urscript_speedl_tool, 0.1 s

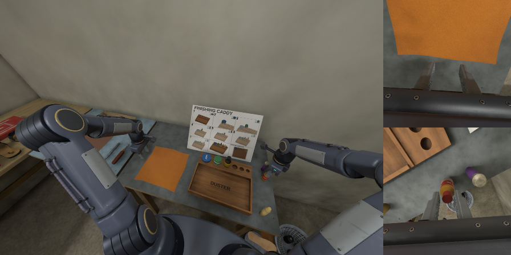R 411 642 325, 0 100 0, 67 0 74, 26. L -281 641 445, 0 100 0, -28 0 -96, 43. Base. Camera 723, 0 69 72, 100 0 0

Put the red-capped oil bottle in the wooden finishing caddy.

speedl(in_tool([-0.003, -0.002, 0.000, 0.00, 0.00, 0.00]), a=5) # right
rq_move(195) # right
speedl(in_tool([0.000, 0.000, 0.000, 0.00, 0.00, 0.00]), a=5) # left
rq_move(155) # left
set_base([0.000, 0.000, 0.00])
